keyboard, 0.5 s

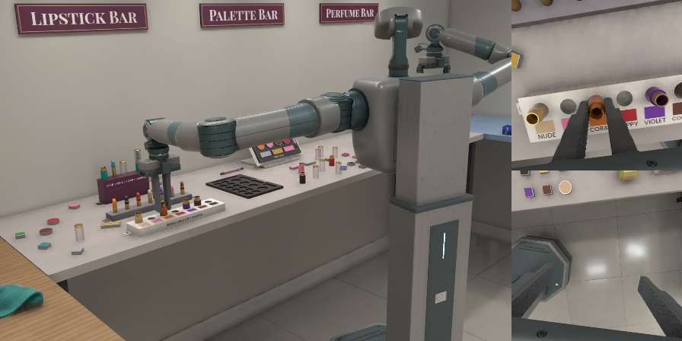R 734 314 2262, 0 100 0, 89 0 45, 128. L -324 566 1672, 0 100 0, 75 0 66, 24. Base. Camera 622, -1 26 97, 100 3 0

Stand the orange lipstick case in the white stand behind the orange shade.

R> d1 L> d1 f6 x24
